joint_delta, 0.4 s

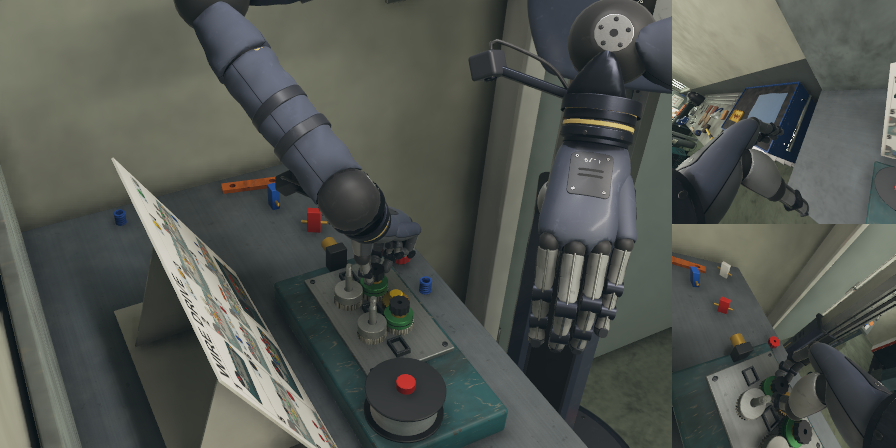R joints 50 67 -96 115 91 -75 -120, 226 -293 977, 0 -1 -100, -96 28 0, 20, tips 15 28 124, 24 63 125, 6 63 125, -10 40 59, -21 40 53. L joints 94 7 -94 101 -124 89 -84, 503 -78 1239, 0 0 -100, -100 0 0, 96, tips 15 12 123, 21 -106 124, 4 -106 125, -13 -107 122, -28 -104 102. Torso joints 932. Camera 1074 -126 1739, -76 -20 -62, -26 97 0

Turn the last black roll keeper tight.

R499484502503478465466505t500497500i500503500m500503500r500500501l500500501 L500501500499500499499500
